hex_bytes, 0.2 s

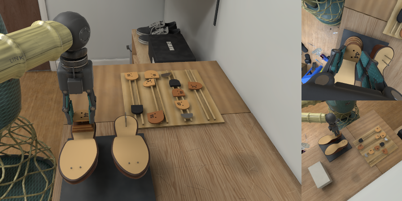R -173 493 631, 0 100 0, 99 1 14, 43. Base. Camera 655, 2 58 82, 100 -3 0

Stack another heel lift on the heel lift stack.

80780483B800800800B53800800800
